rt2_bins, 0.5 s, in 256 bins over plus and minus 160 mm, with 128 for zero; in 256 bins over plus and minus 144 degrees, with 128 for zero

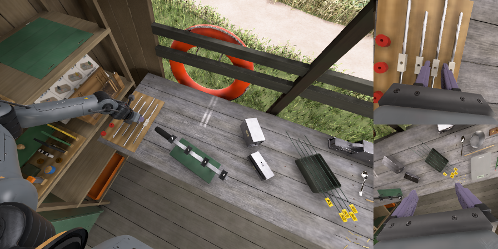R 538 -525 488, 1 1 -100, -10 -99 -1, 94. L 479 449 39, 34 0 -94, -1 -100 0, 30. Base. Camera 217 25 797, 40 18 -90, 40 -91 0

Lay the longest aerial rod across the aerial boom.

0 128 128 128 128 128 128 0 128 128 122 128 128 128 255 128 128 128
